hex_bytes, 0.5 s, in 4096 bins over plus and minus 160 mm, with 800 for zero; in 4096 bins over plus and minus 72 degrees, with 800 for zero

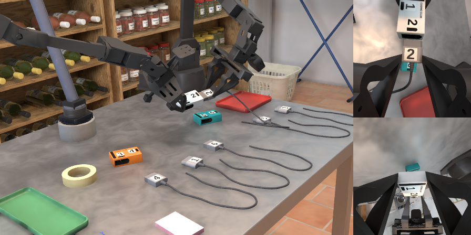R -15 386 1139, 40 75 53, -48 -32 82, 44. L 82 370 1195, -54 84 1, -48 -32 82, 34. Camera 1268, -2 35 94, 100 5 0

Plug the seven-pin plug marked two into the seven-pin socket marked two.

8008008008008008006148397CF7DD7EB7D17E28E2
